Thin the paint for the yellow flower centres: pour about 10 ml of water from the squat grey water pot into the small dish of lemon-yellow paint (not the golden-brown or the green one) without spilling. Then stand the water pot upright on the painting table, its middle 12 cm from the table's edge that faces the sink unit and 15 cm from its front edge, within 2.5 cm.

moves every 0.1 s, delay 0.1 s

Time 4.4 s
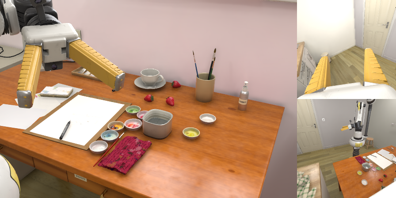C528 R472546352547524415413495451111e366467373

hold
R501501503501500500500
R502502506502500500500
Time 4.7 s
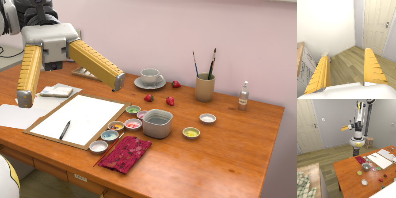C528 R472546352547525415413495451111e366467373

R505504517505500499500
R508507530509500498500
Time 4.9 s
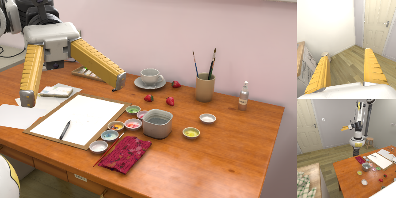C528 R473547354547526416413496451111e367466373

R512511542512500497500
R514513548514500497500
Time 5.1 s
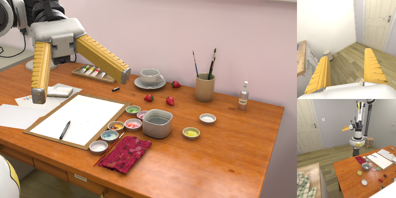C528 R475549361547531418413501450111e369466373

R514515550515500497500
R514515550516501497500
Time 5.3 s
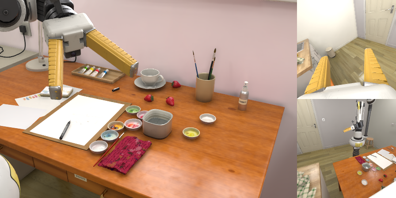C528 R478552372548538421413509451111e375465375

R514516550517501497500
R514517550518501498500
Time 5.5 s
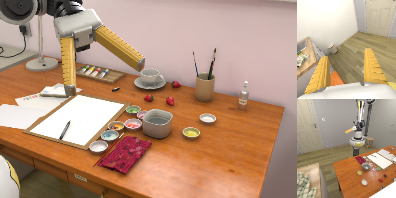C528 R481555382549546425413517453111e380465378

R514518549518502498500
R514519550518503498500
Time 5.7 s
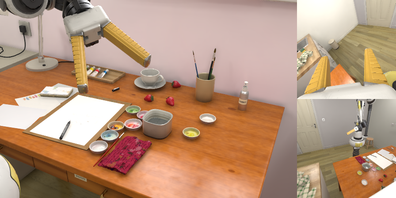C528 R484559393549554431413524457111e384464381

R514520550518503499500
R514521550519503499500
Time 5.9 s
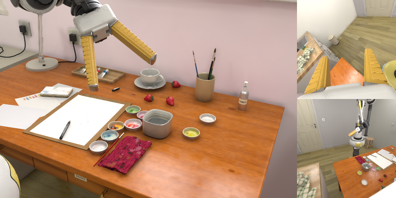C528 R487563404548561437412530463111e388464385

R513521548519503499500
R513522548519504500500
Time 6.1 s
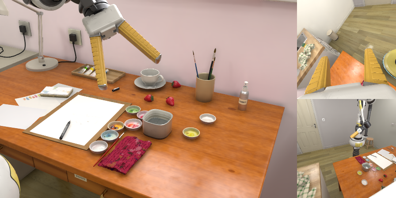C528 R490567414547568444412536469111e393465389

R513523547519505500500
R513524546519505500500
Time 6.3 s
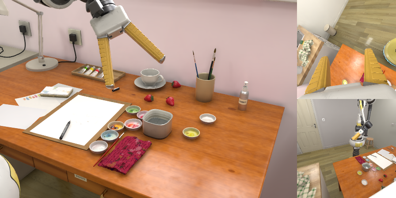C528 R492572424545575452411539477111e397466393

R512524544519505501500
R512525543519505502500
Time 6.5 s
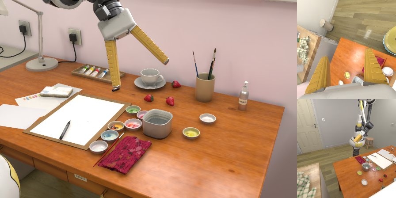C528 R495577433544580460410542486111e401467397

R511525542519506502500
R510526540519506502500
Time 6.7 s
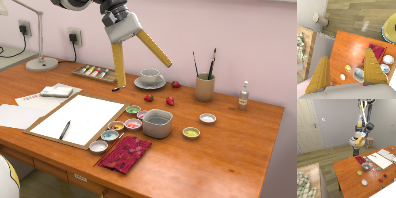C528 R497582442541586469409542495111e405468400

R510526538518506503500
R510526536518507504500
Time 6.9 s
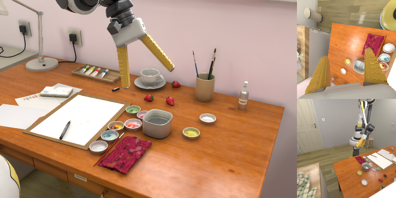C528 R499588451539590478409541505111e409470404

R510527535518507504500
R509529534518507505500
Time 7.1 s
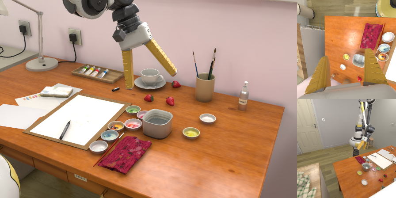C528 R501593459535593487408537515111e413472407

R509529532517507505500
R508529530517507506500
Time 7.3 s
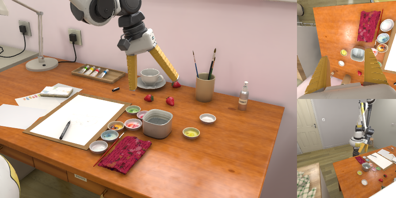C528 R503600466531595497408531524111e418475411

R508529529517507507500
R508529527516507507500
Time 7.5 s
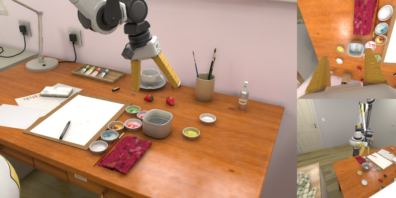C528 R505606472527596507408524532111e422479414

R507528524515507507500
R505527522514507507500
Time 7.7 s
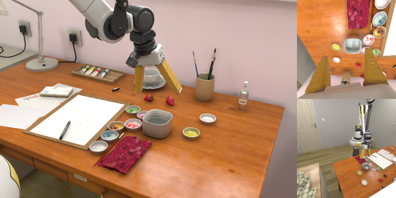C528 R506612478523596516409515539111e428482416

R504523517511505506500
R503516512508504505500
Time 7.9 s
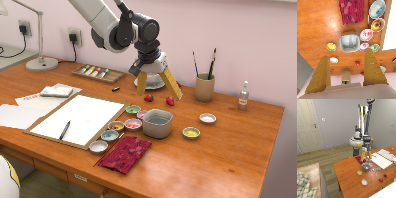C528 R507618482519595524411507545111e432487419

R502510507506502503500
R501505504503501502500
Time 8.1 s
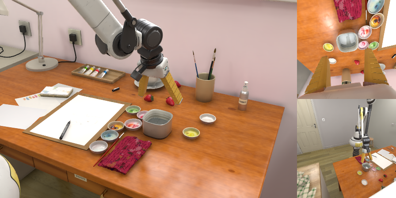C528 R508621485517594528412502547111e436489420

R500502501
hold
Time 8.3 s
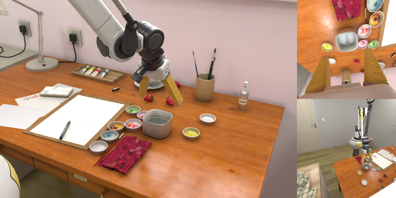C528 R508622485516594530412500548111e437491420

hold
hold
R500502501
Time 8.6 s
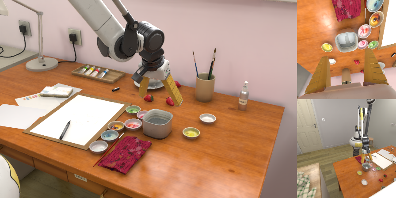C528 R508622485516594530412500548111e437491420

R500506503
R499513505
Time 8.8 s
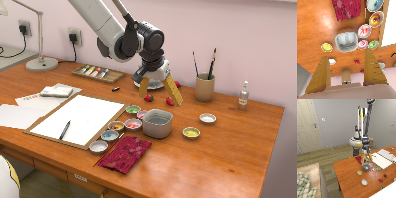C528 R508622485516594530412500548111e437491421

R498520506500501500500
R499525505
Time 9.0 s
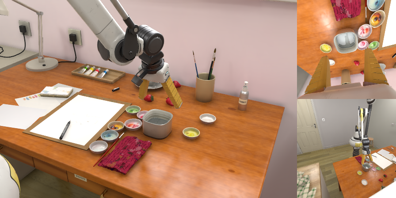C528 R508626487516594530412500548111e438493422

R499528503
R500529502
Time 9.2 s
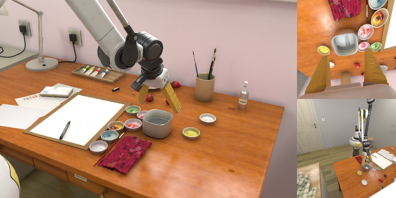C528 R508631488517594530413500549111e440496424

R500528501
R500525501
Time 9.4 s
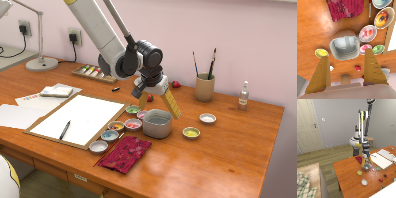C528 R508638488517594530413500549111e443500427

R500521500
R500516500
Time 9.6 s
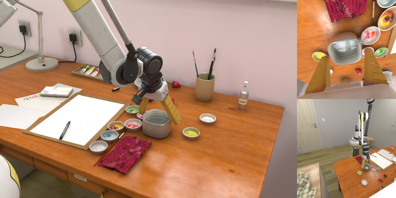C528 R508643488517594530413500549111e445504428

R500510500
R500506500
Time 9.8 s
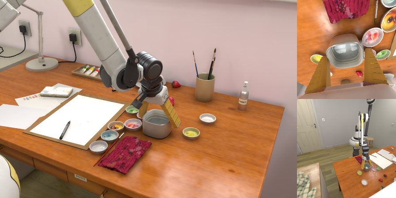C528 R508646488517594530413500549111e447507430

R500503500
hold
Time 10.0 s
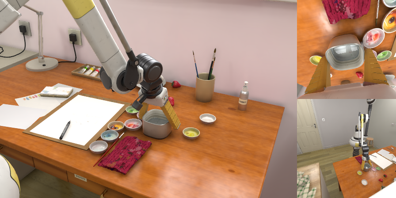C528 R508647488517594530413500549111e447508430

hold
hold
R500500500500500500479
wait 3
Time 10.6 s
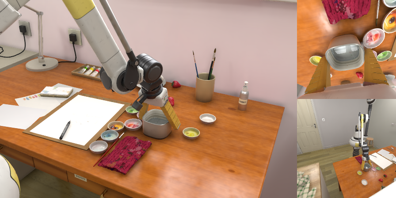C528 R508647488517594530413500549111e447508430

hold
hold
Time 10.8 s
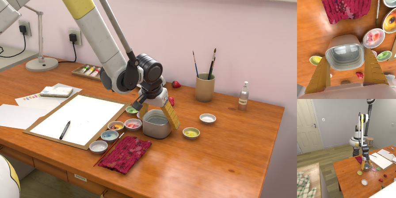C528 R508647488517594530413500548100e447508430

hold
hold
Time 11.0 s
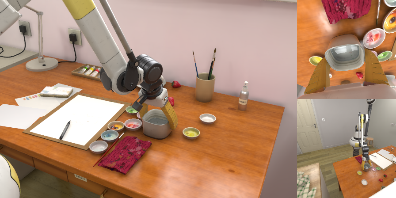C528 R508648488517594530413500548093e448509430

hold
hold
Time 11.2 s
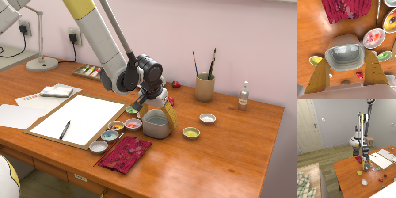C528 R508647488517594530413500548093e448509430

hold
hold
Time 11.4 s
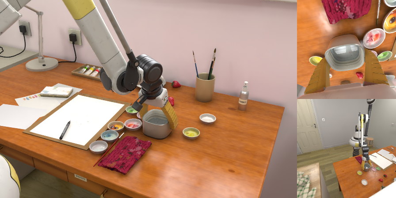C528 R508647488517594530413500549093e448509430

R499496499
hold
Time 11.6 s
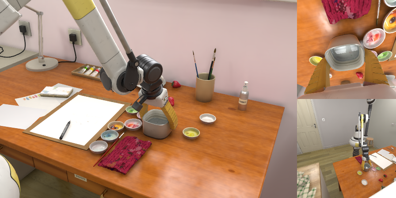C528 R508647488517594530413500549093e448509430

hold
hold
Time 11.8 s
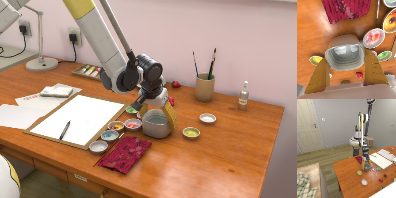C528 R508647488517594530413500549093e447508430

R500497500
R500495500
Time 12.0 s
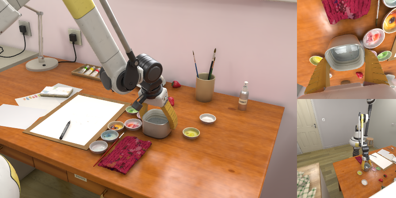C528 R508647488517594530413500549093e447508430

R500491500
R502486500
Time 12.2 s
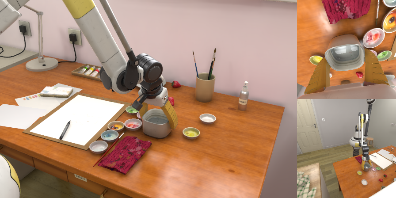C528 R508647488517594530413500548093e447508430

R507479501501500500500
R514476503503500501500
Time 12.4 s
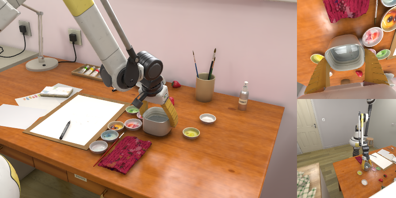C528 R508644488517594530413500548093e446506429

R520478504506500502500
R525482506510500502500
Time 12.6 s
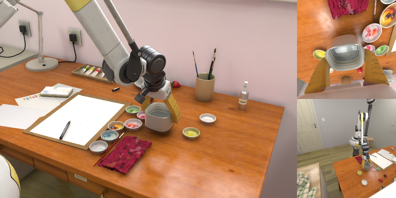C528 R511639489516594531413499548093e446504427

R525486506512500502500
R524490504512500502500
